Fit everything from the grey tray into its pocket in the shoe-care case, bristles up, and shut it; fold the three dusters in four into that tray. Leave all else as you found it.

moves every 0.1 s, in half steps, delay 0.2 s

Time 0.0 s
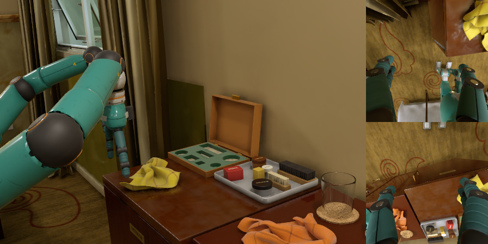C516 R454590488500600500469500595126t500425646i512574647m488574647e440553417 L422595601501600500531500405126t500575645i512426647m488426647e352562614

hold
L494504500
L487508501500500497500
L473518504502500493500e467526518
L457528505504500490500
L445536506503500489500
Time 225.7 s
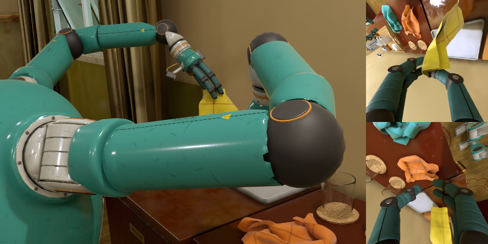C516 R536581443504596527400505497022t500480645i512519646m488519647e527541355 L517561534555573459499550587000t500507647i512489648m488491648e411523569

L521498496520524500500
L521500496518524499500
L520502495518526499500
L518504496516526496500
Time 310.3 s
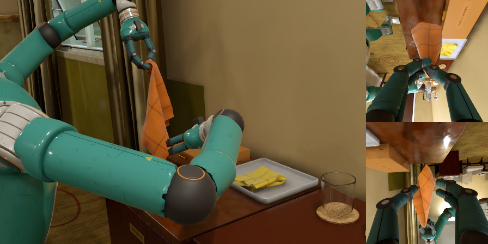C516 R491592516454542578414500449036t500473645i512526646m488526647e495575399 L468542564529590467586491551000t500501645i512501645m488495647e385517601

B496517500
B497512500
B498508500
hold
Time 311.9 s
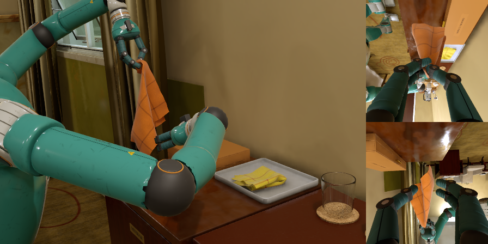C516 R484592524454542578414500449036t500473645i512526646m488526647e487575408 L461542571529590467586491551000t500501645i512501645m488495647e377517610

hold
hold
hold
hold
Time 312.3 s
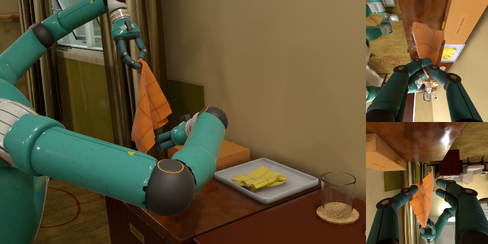C516 R484592524454542578414500449036t500473645i512526646m488526647e487575408 L461542571529590467586491551000t500501645i512501645m488495647e377517610

hold
hold
hold
hold
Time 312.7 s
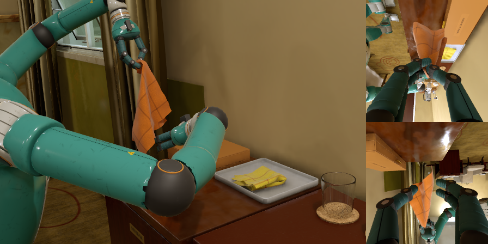C516 R484592524454542578414500449036t500473645i512526646m488526647e487575408 L461542571529590467586491551000t500501645i512501645m488495647e377517610

hold
hold
hold
hold
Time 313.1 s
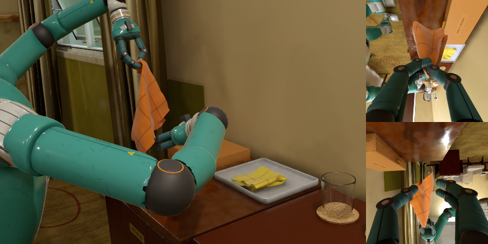C516 R484592524454542578414500449036t500473645i512526646m488526647e487575408 L461542571529590467586491551000t500501645i512501645m488495647e377517610

hold
hold
hold
hold
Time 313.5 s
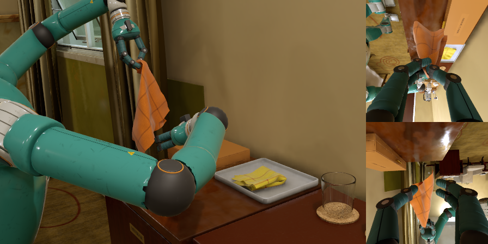C516 R484592524454542578414500449036t500473645i512526646m488526647e487575408 L461542571529590467586491551000t500501645i512501645m488495647e377517610

hold
hold
hold
hold
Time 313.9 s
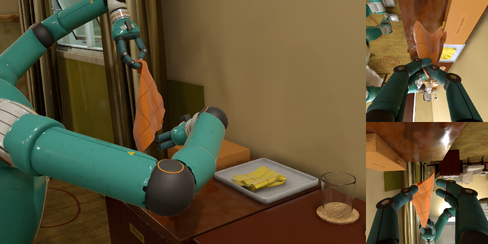C516 R484592524454542578414500449036t500473645i512526646m488526647e487575408 L461542571529590467586491551000t500501645i512501645m488495647e377517610

hold
L500500500501504499500
L499500501503508500500
L499500501504512499500
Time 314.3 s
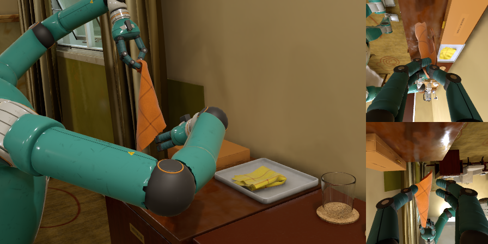C516 R484592524454542578414500449036t500473645i512526646m488526647e487575408 L461542571529590467586491551000t500501645i512501645m488495647e377517610

L500500503507518496500
L500500503509522494500
L497502503510524496500
L497502503510524496500
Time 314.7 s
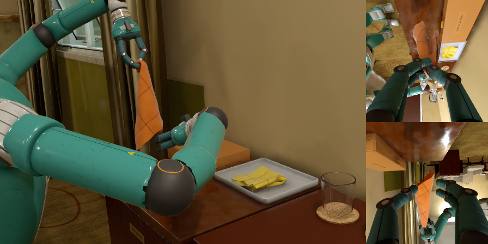C516 R484592524454542578414500449036t500473645i512526646m488526647e487575408 L461542572527591468590488543000t500501645i512501645m488495647e378517610

L500500503510524496500
L500500503510524496500
L497500503510524496500
L497500503509524494500
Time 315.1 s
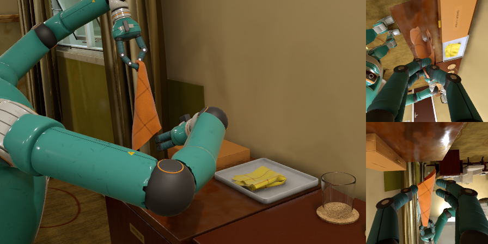C516 R484592524454542578414500449036t500473645i512526646m488526647e487575408 L460542572525592470595483525000t500501645i512501645m488495647e380517609

L497500503509524494500
L497500503510524496500
L499500501511526495500
L500500503511526495500
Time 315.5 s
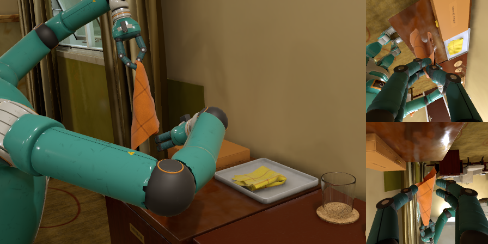C516 R484592524454542578414500449036t500473645i512526646m488526647e487575408 L460542573523593473597478505000t500501645i512501645m488495647e381518609

L499500504510524496500
L497500503510524496500
L499502501509524494500
L499502501509524494500
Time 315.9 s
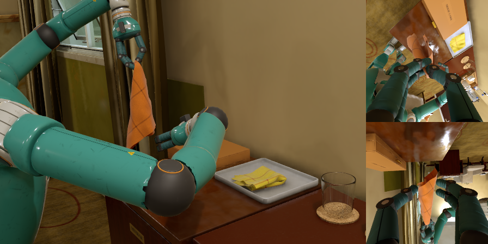C516 R484592524454542578414500449036t500473645i512526646m488526647e487575408 L459542574521595476596475485000t500501645i512501645m488495647e382518609

L497500503510524496500
L497500503510524496500
L497500503510524496500
L499502504510524496500e499496499
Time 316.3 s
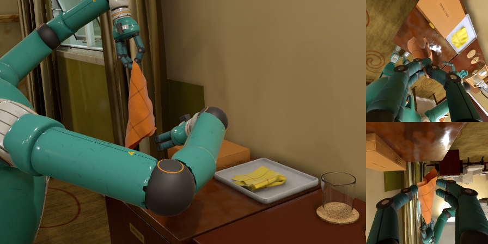C516 R484592524454542578414500449036t500473645i512526646m488526647e487575408 L459543575521596479590473466000t500501645i512501645m488495647e382518609

L500500503510524496500
L497500503510524496500
L497500503509524494500
L497500503509524494500
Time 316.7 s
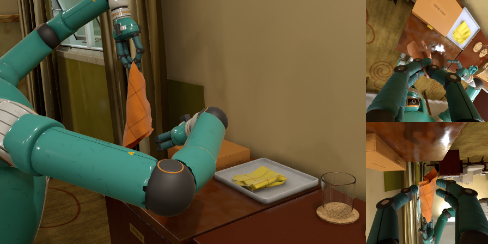C516 R484592524454542578414500449036t500473645i512526646m488526647e487575408 L459543575520596482583473451000t500501645i512501645m488495647e383518608

L497500503510524496500
L499500501510526496500
L499500501510526496500
L497502503510522496500
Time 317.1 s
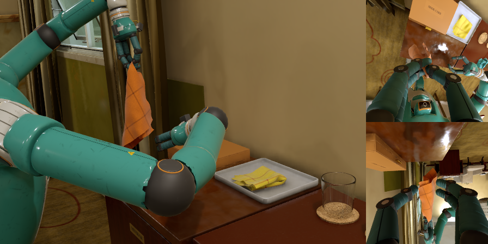C516 R484592524454542578414500449036t500473645i512526646m488526647e487575408 L458543576521597486570475433000t500501645i512501645m488495647e382518609

L499502504509520494500t500472480
L500500503506516497500
L499500501504510499500
hold
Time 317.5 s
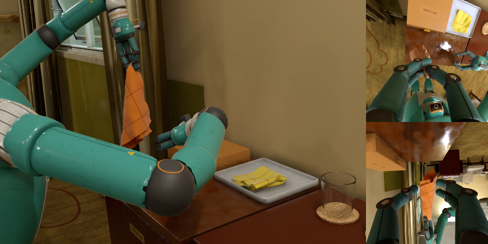C516 R484592524454542578414500449036t500473645i512526646m488526647e487575408 L458543577522597489557478421000t500501645i512501645m488495647e382519609

hold
hold
hold
hold
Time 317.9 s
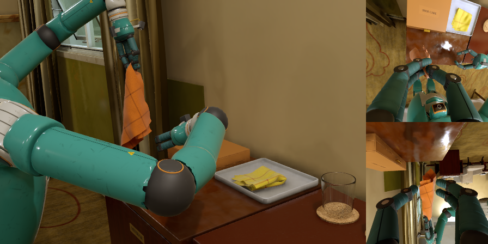C516 R484592524454542578414500449036t500473645i512526646m488526647e487575408 L457543577522597489555479419000t500500645i512501645m488495647e382519609

hold
hold
hold
hold
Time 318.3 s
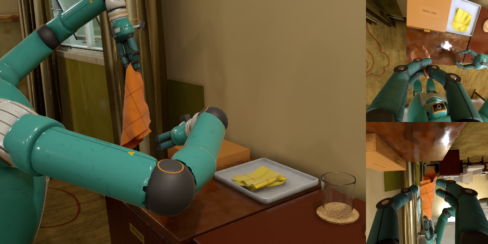C516 R484592524454542578414500449036t500473645i512526646m488526647e487575408 L457543577522597489555479420000t500501645i512501645m488495647e382519609

hold
hold
hold
hold
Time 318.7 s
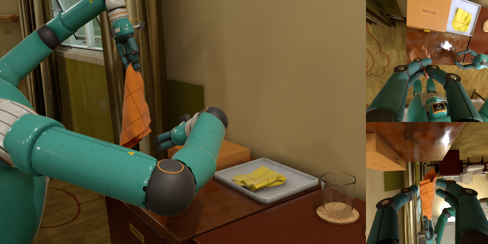C516 R484592524454542578414500449036t500473645i512526646m488526647e487575408 L457543577522597489555479420000t500501645i512501645m488495647e382519609

hold
hold
hold
hold
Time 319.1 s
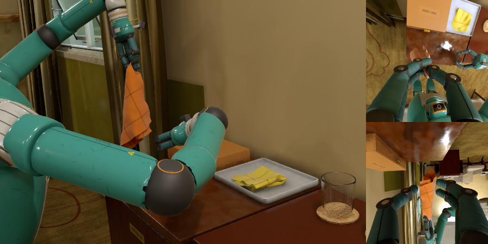C516 R484592524454542578414500449036t500473645i512526646m488526647e487575408 L457543577522597489555479420000t500501645i512501645m488495647e382519609

hold
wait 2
R501498501 L500500497499498501500
R501498504500498500500 L499500496497496503500
R501496507500494500500 L496500493494492506500
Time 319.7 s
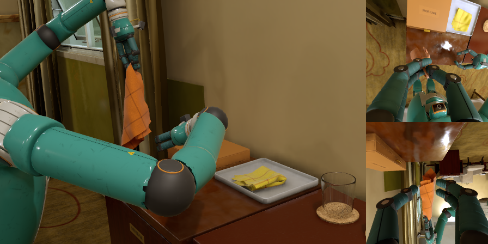C516 R484592524454542578414500449036t500473645i512526646m488526647e487575408 L457543577522597489555479420000t500501645i512501645m488495647e382519609

R503492509500492500500 L494502491491488508500
R504490510500492500500 L493502490490486510500
R504490510500490500500 L492502489488484511500
R503490511500490500500 L490502487488484511500
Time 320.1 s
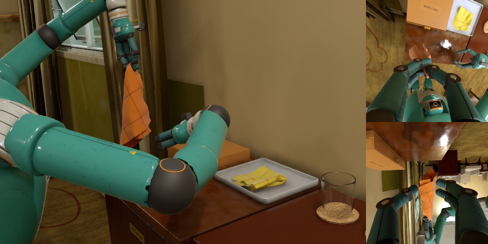C516 R484591525451542576416500446036t500473645i512526646m488526647e488575411 L457543575519597486561478424000t500500645i512501645m488495647e383519609

R503490511500492500500 L492504489488484511500
R504492510499492499500 L492504489488484511500
R505492511499490499500 L493502487488484511500
R505492511500490500500 L493502487488484511500
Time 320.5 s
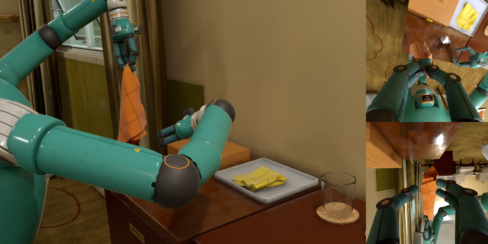C516 R485589527446542573420500441036t500473645i512526646m488526647e489575416 L454544573513597480571477434000t500500644i512500645m488495647e384519608

R503490511500490500500 L492502489488484511500
R503490511500492500500 L492502489488484511500
R504490510500492500500 L490502490488484511500e494494500
R504492510499490499500 L492504489488484511500e491500503
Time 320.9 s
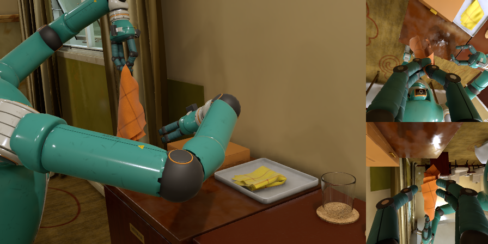C516 R486587530441543569424500435036t500473645i512526646m488526647e491575422 L453544570508596473580478445000t500500644i512500645m488496646e384520609

R503490511499490499500 L492502489488484511500e494502503
R504490513500492500500 L492502489488484511500
R505492511500492500500 L492502489488484511500
R504492510500490500500 L492504489488484511500
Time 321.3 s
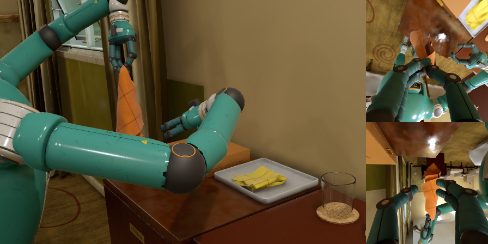C516 R486585532437544564429500430036t500473645i512526646m488526647e492574428 L451545567504594466588480457000t500500644i512500645m488496646e383519609

R503490511500490500500 L492504489488484511500
R504490513500492500500 L492502489488484511500
R504492510499492499500 L492502489487482512500
R504492510499490499500 L492504489488484511500
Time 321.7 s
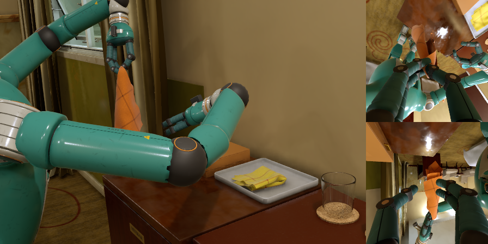C516 R487583534432543560434500425036t500473645i512526646m488526647e493573434 L449545564502591459594484469000t500500644i512500645m488496646e382520610

R504492510500492500500 L492504491490486510500
R503494509500494500500 L493502493493490507500
R501496504 L496500496494494503500
hold
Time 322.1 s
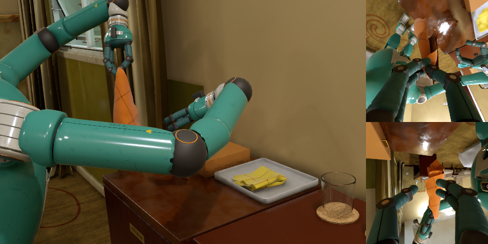C516 R488581536429544555439500421036t500473645i512526646m488526647e494571441 L447546562500587451598490481000t500500644i512500645m488497646e380522611

L500500500499498501500
hold
hold
hold
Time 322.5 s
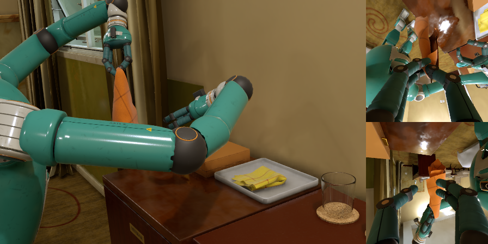C516 R488581537428544554440500420036t500473645i512526646m488526647e494571442 L447546561500586449598491484000t500500644i512500645m488497646e380522611

hold
hold
hold
hold
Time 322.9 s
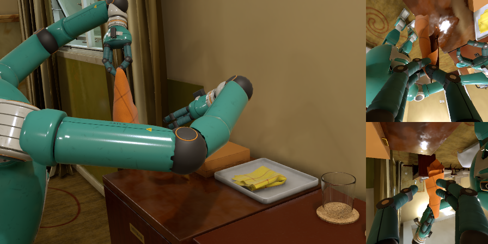C516 R488581537428544554440500420036t500473645i512526646m488526647e494571442 L447546561500586449598491484000t500500644i512500645m488497646e380522611

hold
hold
hold
hold
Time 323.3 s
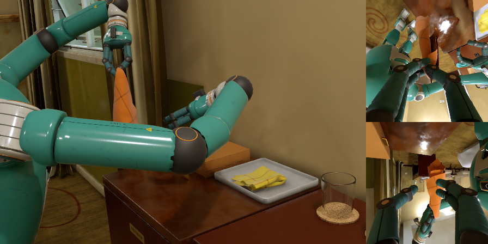C516 R488581537428544554440500420036t500473645i512526646m488526647e494571442 L447546561500586449598491484000t500500644i512500645m488497646e380522611

hold
hold
hold
hold
